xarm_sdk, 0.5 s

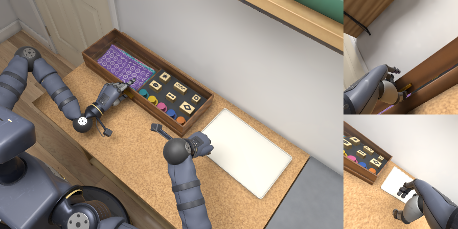R 442 -337 143, 0 0 -100, 98 -18 0, 37, tips 15 20 125, 24 73 125, 6 73 126, -10 40 66, -21 39 59. L 541 36 64, 83 -8 -56, -55 5 -83, 29, tips 15 -31 125, 21 -106 124, 6 -44 75, -10 -40 66, -21 -39 59. Base. Camera 55 -492 1081, 43 27 -86, 57 -82 2
right.set_servo_cartesian([442.4, -336.6, 143.0, 179.8, -0.2, 79.6])
right.set_gripper_position(332)
right.move_thumb(15.4, 20.4, 124.5)
right.move_index(23.7, 72.6, 125.3)
right.move_middle(6.1, 73.2, 125.6)
right.move_ring(-9.6, 40.5, 66.1)
right.move_little(-21.3, 38.6, 59.5)
left.set_servo_cartesian([541.3, 36.4, 64.2, -123.8, 0.0, -95.3])
left.set_gripper_position(256)
left.move_thumb(14.9, -30.9, 124.8)
left.move_index(21.2, -106.1, 124.1)
left.move_middle(6.2, -43.5, 74.8)
left.move_ring(-10.1, -40.2, 66.5)
left.move_little(-21.0, -39.4, 59.4)
base.move(0.0, 0.0, 0.0)

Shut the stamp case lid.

right.set_servo_cartesian([442.2, -336.7, 143.2, 179.8, -0.2, 79.6])
right.move_thumb(15.5, 20.3, 124.5)
right.move_index(23.7, 73.0, 125.3)
right.move_middle(6.0, 73.3, 125.6)
right.move_ring(-9.7, 40.5, 66.2)
right.move_little(-20.9, 38.7, 59.2)
left.set_servo_cartesian([540.5, 36.3, 59.1, -123.8, -0.1, -95.3])
left.set_gripper_position(240)
left.move_thumb(15.0, -32.0, 124.4)
left.move_index(21.1, -106.2, 124.0)
left.move_middle(6.2, -44.3, 74.3)
left.move_ring(-10.2, -39.6, 66.0)
left.move_little(-21.4, -39.1, 59.3)
base.move(0.1, 0.0, 0.0)
